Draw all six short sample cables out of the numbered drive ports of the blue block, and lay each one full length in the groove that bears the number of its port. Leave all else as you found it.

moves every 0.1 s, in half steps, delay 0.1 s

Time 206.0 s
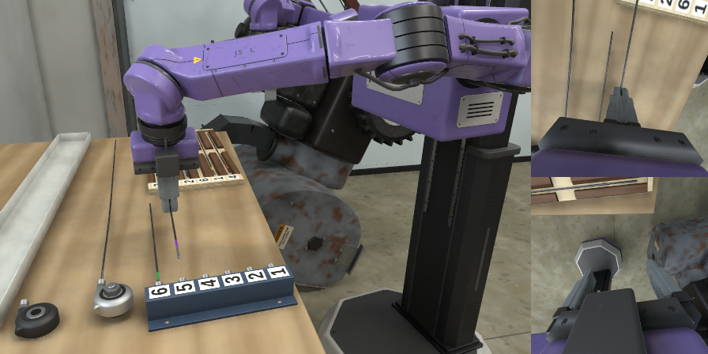C522 R496563542500600500463500593094e524515621 L459581414495598520596500527001e545515402

L498500507
L496498520500500503500
L491498542498500504500
L484498571498500507500
L478498600498500510500
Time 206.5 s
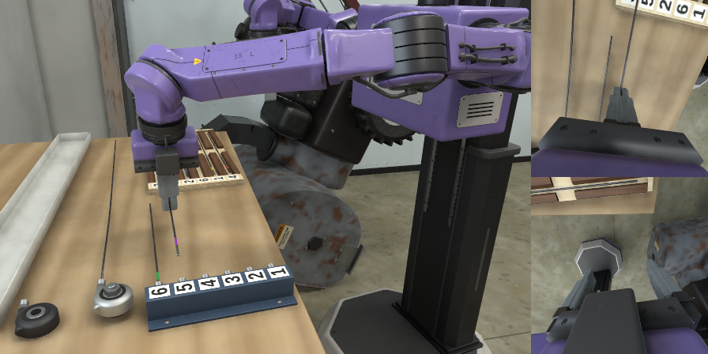C522 R496563542500600500463500593094e524515621 L458581417494598520596501527001e545517402

L475498621498500513500
L471496632496500514500e478484545
L470494638496500517500e475486550
L470496641494500518500e471492559
L469496639496500520500
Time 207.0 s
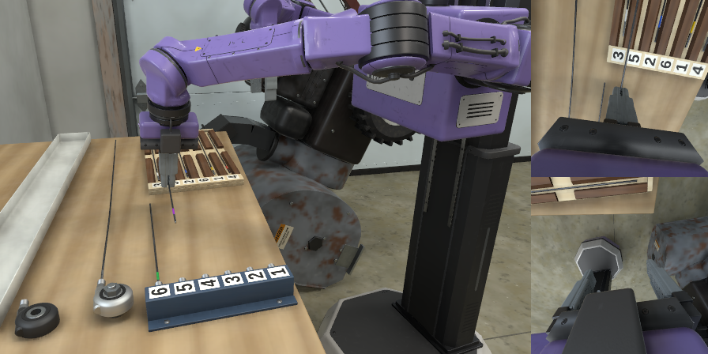C522 R497563542500600500463500593094e524515621 L453581441486597517596509527001e541514410

L472496640496500520500
L470496638496500520500
L470498638496500520500e473502589
L470500638496500517500
L471502632497500515500
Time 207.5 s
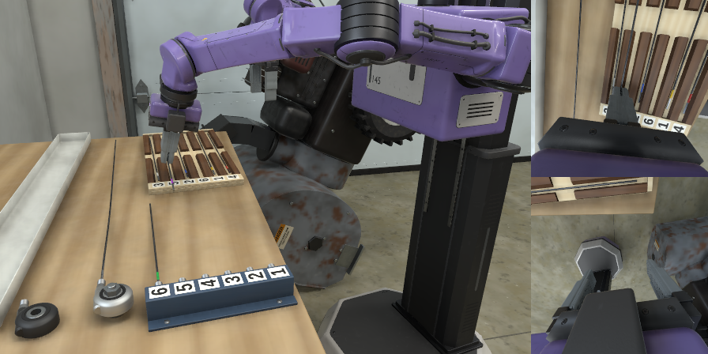C522 R496563542500600500463500593094e524515621 L446580470473595514594523526001e535512426

L474508624496500514500
L476514607498500513500
L482524586
L485530560500498506500
L492532533e500542540
